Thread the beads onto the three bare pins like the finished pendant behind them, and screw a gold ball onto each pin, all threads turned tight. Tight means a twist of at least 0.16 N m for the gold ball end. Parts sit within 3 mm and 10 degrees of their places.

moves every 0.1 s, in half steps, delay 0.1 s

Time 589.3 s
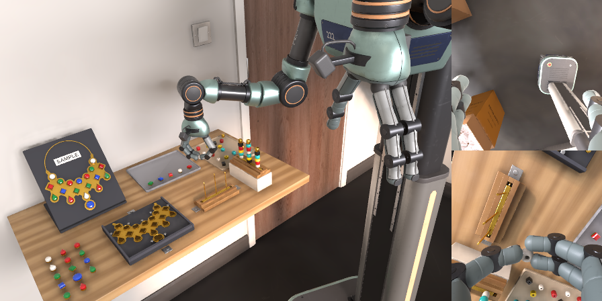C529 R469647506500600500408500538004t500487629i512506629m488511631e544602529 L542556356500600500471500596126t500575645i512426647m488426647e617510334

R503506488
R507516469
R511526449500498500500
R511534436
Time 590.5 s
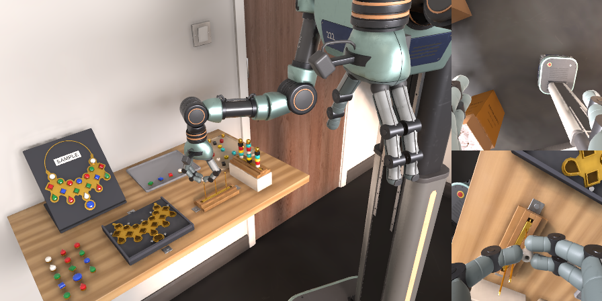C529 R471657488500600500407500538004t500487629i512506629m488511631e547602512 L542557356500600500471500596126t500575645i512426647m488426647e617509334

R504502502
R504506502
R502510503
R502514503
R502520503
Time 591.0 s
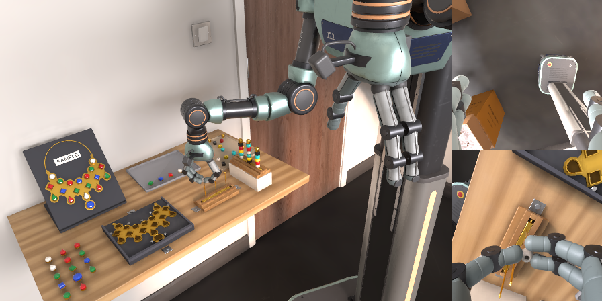C529 R472658488500600500407500538004t500487629i512506629m488511631e548602512 L542557355500600500471500596126t500575645i512426647m488426647e617509334

R501526502
R500536503
R500544503
R501544504
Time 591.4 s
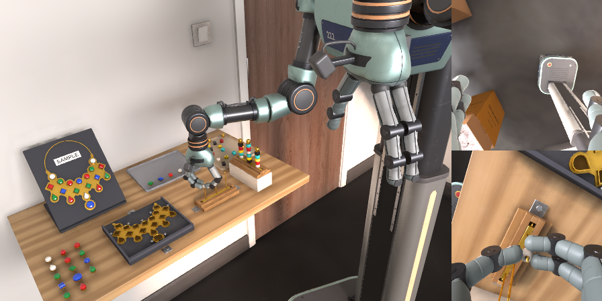C529 R472664488500600500407500538004t500487629i512506629m488511631e548602513 L542557355500600500471500596126t500575645i512426647m488426647e617509334

R502542503
R501532502
R501522502
hold
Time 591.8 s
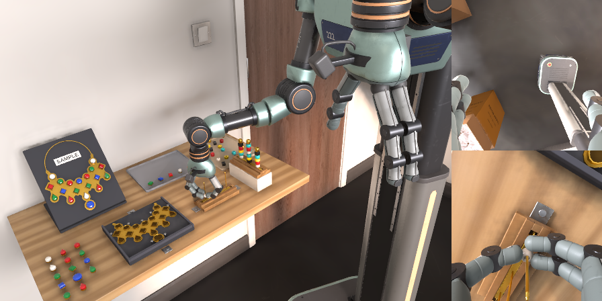C529 R472673488500600500407500538004t500487629i512506629m488511631e546602513 L542557355500600500471500596126t500575645i512426647m488426647e617509334

R502502503
hold
hold
R501496502t500501500
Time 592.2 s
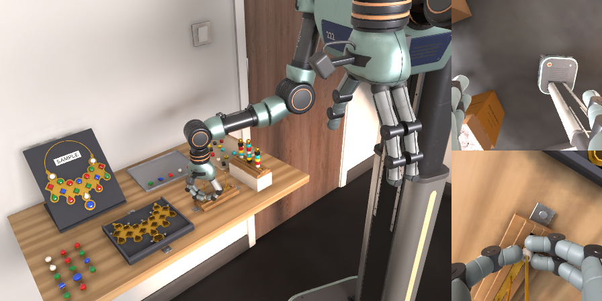C529 R472675488500600500407500538004t500487629i512506629m488511631e546602513 L542557355500600500471500596126t500575645i512426647m488426647e617510334

Rm500499499
R501496502t500499500i500501500m500501500
R501492502t500498500i500502500m500503500
R501476502t500496499i500504500m500504500
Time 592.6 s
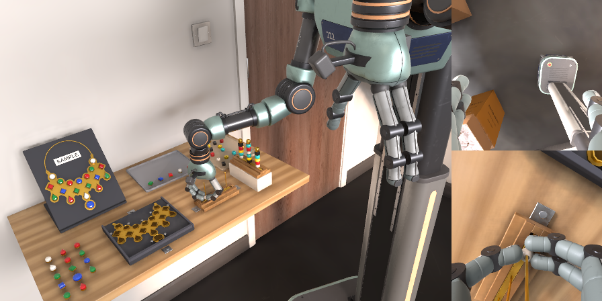C529 R472674488500600500407500538005t500487630i512506629m488511631e546602513 L542557355500600500471500596126t500575645i512426647m488426647e617510334

R501454502t500495500i500505500m500505500
R502424503500498500500i500509501m500505500
R501404512500494500500t500497500i500508501
R503418543500486500500i500506501
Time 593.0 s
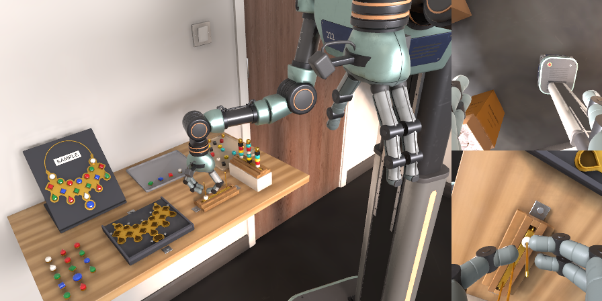C529 R472665488500600500407500537015t500482629i512512629m488516631e548602513 L542557355500600500471500596126t500575645i512426647m488426647e617509334

R507446581502476499500
R508472605502470499500
R507484616500468500500
R507500616499470498500
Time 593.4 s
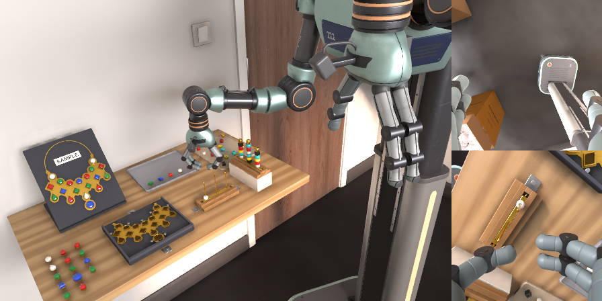C529 R473652502499600500403499523020t500481629i512517630m488518631e549603525 L542557355500600500471500596126t500575645i512426647m488426647e617509334

R509512612499470498500
R509524612500470500500
R509532609500470500500
R507540606500470500500
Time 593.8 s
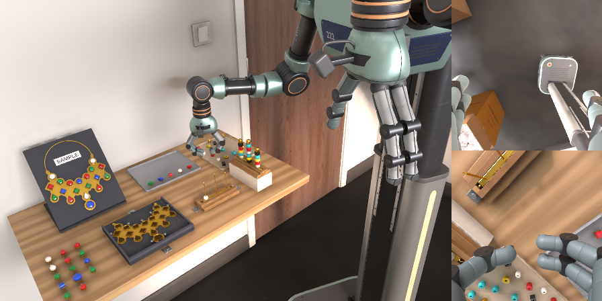C529 R474655528500600500400500498020t500481629i512517630m488518631e550597556 L542557356500600500471500596126t500575645i512426647m488426647e617510334

R507546606500468500500
R507550603500470500500
R508552598500472500500
R508548585501474502500
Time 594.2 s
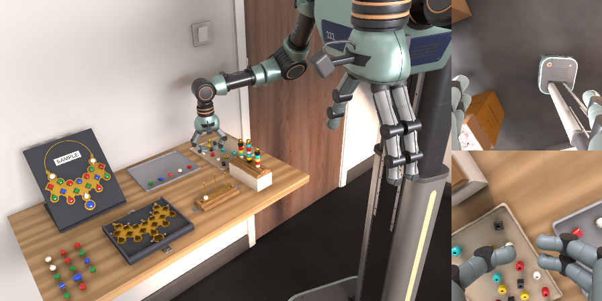C529 R475664548500600500402500478020t500481629i512518630m488518631e551591567 L542556356500600500471500596126t500575645i512426647m488426647e617510334

R506538566501478502500
R503522540500486500500
R502510519
hold
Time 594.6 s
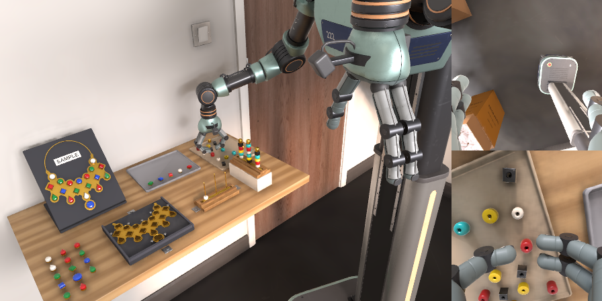C529 R476672562500600500407500463020t500481629i512518630m488518631e550588572 L542556356500600500471500596126t500575645i512426647m488426647e617509334

hold
R503498500
hold
hold
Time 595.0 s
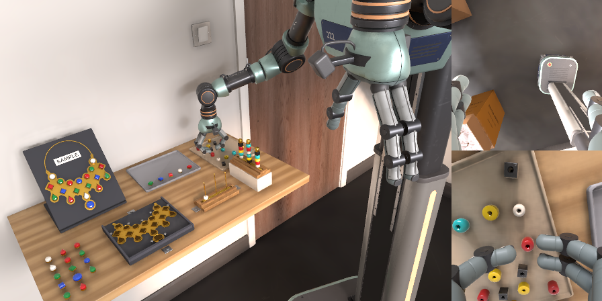C529 R476673563500600500407500463020t500481629i512518630m488518631e550588572 L542557356500600500471500596126t500575645i512426647m488426647e617509334

R502506499
R502514499
R502520499
R501522502
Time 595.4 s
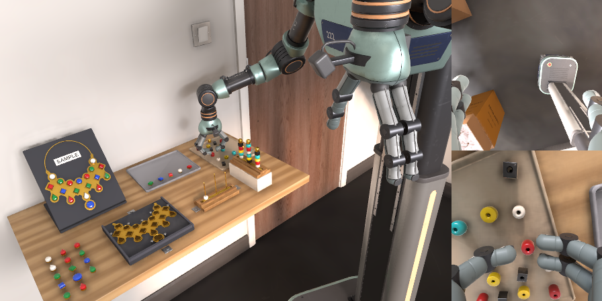C529 R476675562500600500407500463020t500481629i512518630m488518631e550588571 L542557356500600500471500596126t500575645i512426647m488426647e617509334

R501516502
R501510502
R501504502
hold
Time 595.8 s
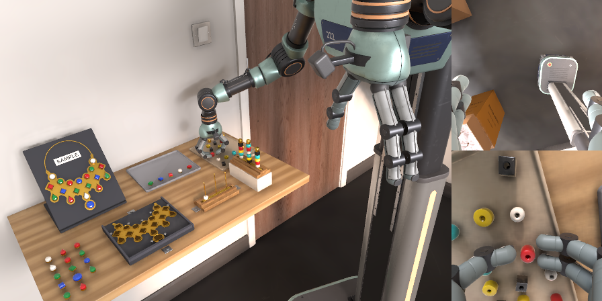C529 R476678562500600500407500463020t500481629i512518630m488518631e549590568 L542557356500600500471500596126t500575645i512426647m488426647e617509334

hold
Rt500505501i500496501m500495500
Rt500506501
Rt500505500i500495500m500495499
Rt500504500i500495500m500494500
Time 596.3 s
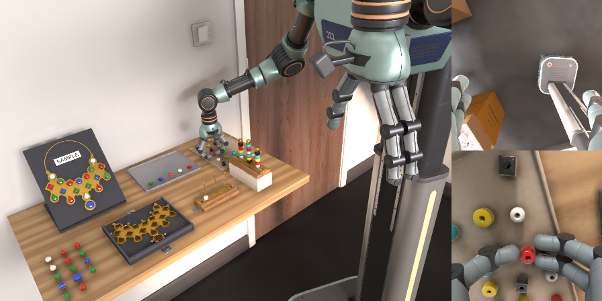C529 R476679563500600500407500463013t500485630i512515631m488515631e549590568 L542557356500600500471500596126t500575645i512426647m488426647e617509334

Rt500503500i500495500
Rt500498500i500495500m500500499
Ri500495500m500501499
Rt500498499i500495500
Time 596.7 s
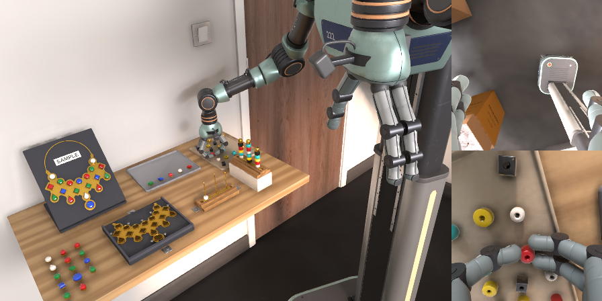C529 R476678563500600500407500463009t500485630i512508631m488513631e549590568 L542557356500600500471500596126t500575645i512426647m488426647e617509334

Rt500503498i500500499m500497499
Rt500504498i500500499m500496499
R500494500
R502476499501502502500t500503499
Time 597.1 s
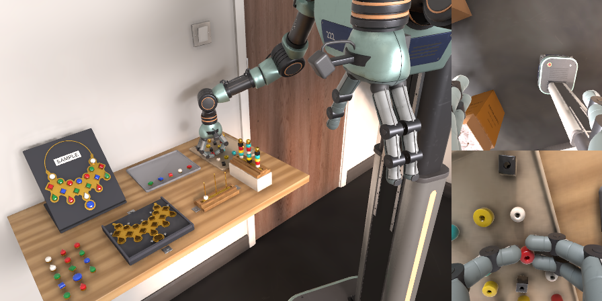C529 R476679563500600500407500463007t500486629i512507630m488513631e549590568 L542557356500600500471500596126t500575645i512426647m488426647e617509334

R502454493501506502500
R500434467498516501500m500496498
R497426441497524500500
R496430417500528500500
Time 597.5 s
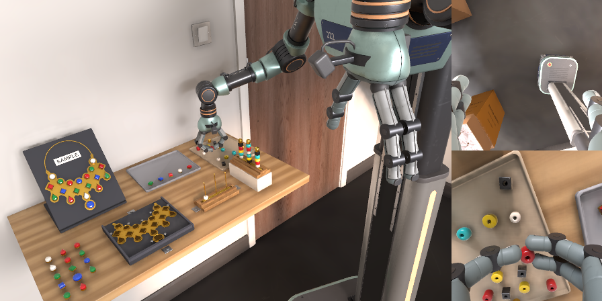C529 R476668558499600500405499470007t500486629i512507630m488513631e551588572 L542556356500600500471500596126t500575645i512426647m488426647e617509334

R496442404502530499500
R494448398500530500500
R495450395500530500500
R495458395499530498500
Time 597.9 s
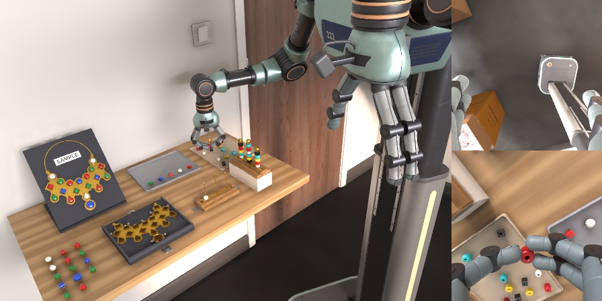C529 R474655535499600500400499494007t500486629i512507630m488513631e550595560 L542557356501600500471500596126t500575645i512426647m488426647e617509334

R495468392499530498500
R495482390500530500500
R496496387500530500500
R496510387500530500500
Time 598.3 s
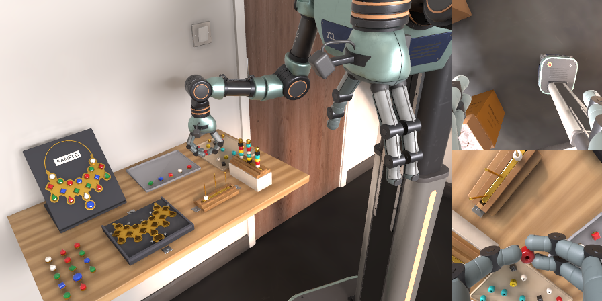C529 R473650514500600500401500514007t500486629i512507630m488513631e549601542 L542557356500600500471500596126t500575645i512426647m488426647e617509334

R494520391500528500500
R494524408500524500500
R496522427498520501500
R500514457498512501500
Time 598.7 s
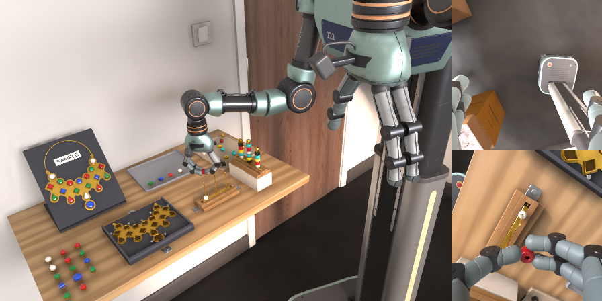C529 R472655491500600500406500535007t500486629i512507630m488513631e548602514 L542557355500600500471500596126t500575645i512426647m488426647e617509334

R501508482498506501500
R500502497
hold
R501498502500500500500
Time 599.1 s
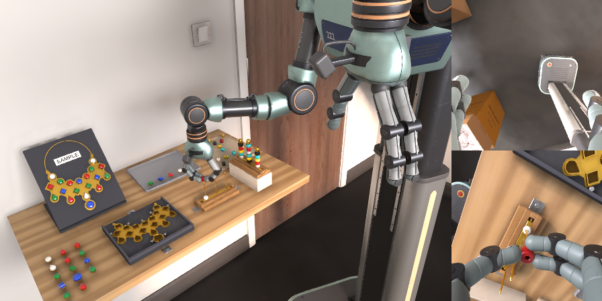C529 R472656488500600500407500537007t500486629i512507630m488513631e548602512 L542557356500600500471500596126t500575645i512426647m488426647e617509334

hold
hold
R502502503
R504506505
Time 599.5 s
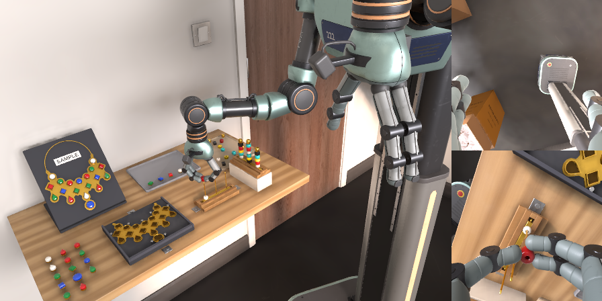C529 R472656488500600500407500537007t500486629i512507630m488513631e548602512 L542557355500600500471500596126t500575645i512426647m488426647e617509334

R504510505
R502514503
R501524502
R501532502
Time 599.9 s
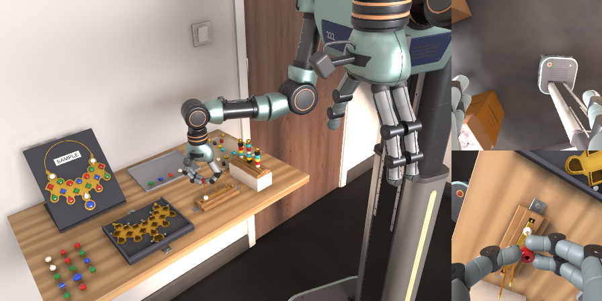C529 R472659488500600500407500537007t500486629i512507630m488513631e548602512 L542557355500600500471500596126t500575645i512426647m488426647e617509334

R500542503
R500546503
R502540503
R502528503
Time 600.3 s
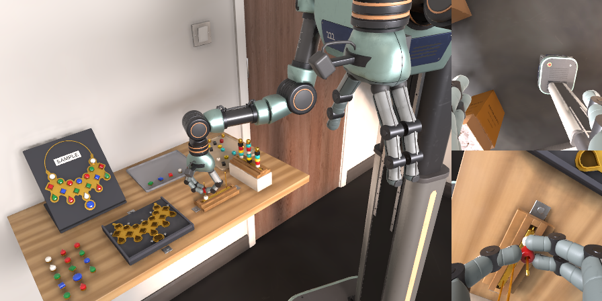C529 R472668488500600500407500537007t500486629i512507630m488513631e547602513 L542557355500600500471500596126t500575645i512426647m488426647e617509334

R502514503
hold
hold
Rt500502500
R500496503t500501500m500499500
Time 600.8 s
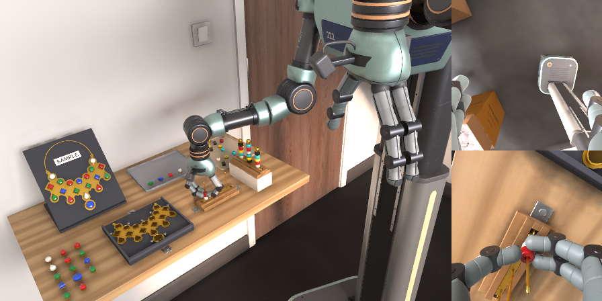C529 R472671488500600500407500537007t500486629i512507630m488513631e547602513 L542557355500600500471500596126t500575645i512426647m488426647e617510334

Rt500499500i500501500m500501500
R501492502t500498500i500503500m500502500
R501474502t500496500i500504500m500504500
R502452503t500495500i500505500m500505500
